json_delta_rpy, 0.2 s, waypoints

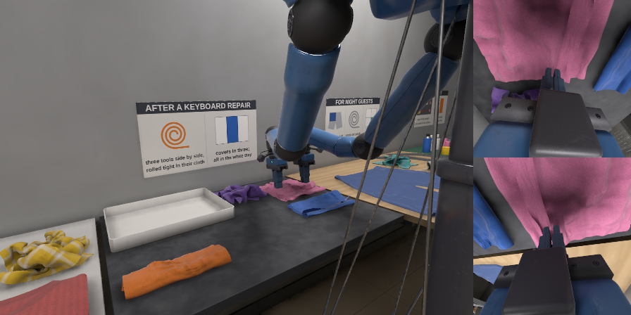R 575 -158 46, -11 -2 -99, 99 3 -11, 7. L 571 -10 46, -11 -2 -99, -99 -3 11, 5. Base. Camera -325 569 388, 90 -39 -20, -40 -92 -4

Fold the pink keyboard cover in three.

{"right": {"position": {"x": -13.5, "y": -7.0, "z": 3.4}, "rotation": {"roll": 0.5, "pitch": -2.4, "yaw": 2.0}, "grip": 0.06}, "left": {"position": {"x": -22.2, "y": 0.1, "z": 2.6}, "rotation": {"roll": 0.8, "pitch": -2.4, "yaw": 2.0}}}
